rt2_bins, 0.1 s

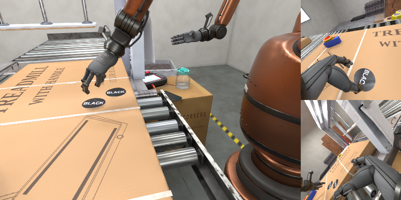R 517 -101 1037, 9 100 2, 96 -8 -26, 81, tips 13 -10 103, 18 89 104, 3 90 105, -11 90 102. L 602 381 947, 41 -7 -91, 7 -99 11, 61, tips 13 -4 105, 20 -77 106, 5 -78 105, -8 -34 55. Camera 171 733 1161, 47 -75 -46, -85 -53 -1

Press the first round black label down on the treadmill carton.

0 128 128 128 128 128 128 0 128 128 128 128 128 128 128 128 128 128 128 128 130 112 121 140 132 131 81 128 124 128 128 128 128 128 129 128 128 128 127
